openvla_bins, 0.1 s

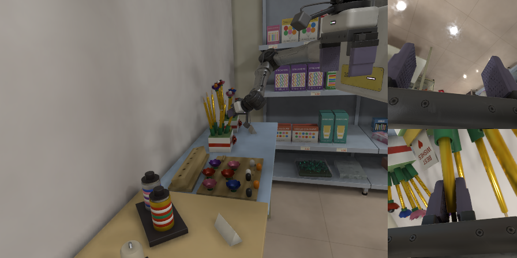R 199 -83 1298, -57 31 76, -79 4 -61, 13. L 302 -125 493, 9 95 30, -1 -30 95, 94. Base. Camera 525, -9 -95 -30

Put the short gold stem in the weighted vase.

127 130 129 128 128 128 29 128 128 128 128 128 128 255 128 128 128
